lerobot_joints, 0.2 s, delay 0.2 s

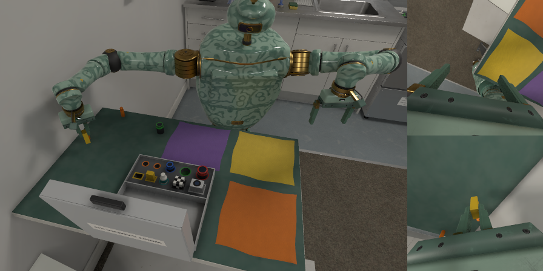R joints 102 99 -83 88 -139 126 -84, 340 -651 101, -12 -7 -99, 47 -88 0, 17. L joints 136 64 -97 125 156 -123 105, 410 275 208, 0 0 -100, 0 -100 0, 110. Torso joints 202. Base. Camera 1104 -216 798, -73 4 -69, 4 100 1
{"right_j1.pos": 102.4, "right_j2.pos": 99.4, "right_j3.pos": -83.0, "right_j4.pos": 88.4, "right_j5.pos": -139.2, "right_j6.pos": 125.7, "right_j7.pos": -84.0, "right_grip.pos": 15, "left_j1.pos": 135.7, "left_j2.pos": 64.3, "left_j3.pos": -97.2, "left_j4.pos": 125.0, "left_j5.pos": 155.5, "left_j6.pos": -123.3, "left_j7.pos": 104.6, "left_grip.pos": 100, "t1.pos": 202.0, "forward.pos": 0.0, "left.pos": 0.0, "turn_left.pos": 0.0}

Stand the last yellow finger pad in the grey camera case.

{"right_j1.pos": 102.1, "right_j2.pos": 95.3, "right_j3.pos": -77.0, "right_j4.pos": 92.9, "right_j5.pos": -145.5, "right_j6.pos": 136.2, "right_j7.pos": -90.7, "right_grip.pos": 0, "left_j1.pos": 135.6, "left_j2.pos": 64.3, "left_j3.pos": -97.2, "left_j4.pos": 125.0, "left_j5.pos": 155.4, "left_j6.pos": -123.2, "left_j7.pos": 104.5, "left_grip.pos": 100, "t1.pos": 202.4, "forward.pos": 0.2, "left.pos": 0.0, "turn_left.pos": 0.0}
